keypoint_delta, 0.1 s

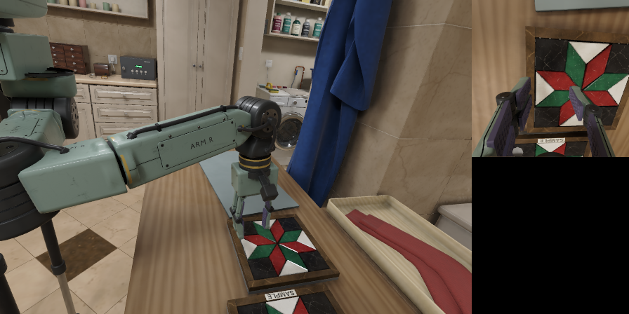R 73 350 433, 10 99 1, 95 -10 30, 53. Base. Camera 422, 4 40 91, 99 -10 0

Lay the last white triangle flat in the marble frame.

R483465529531504492536483509 B500500500
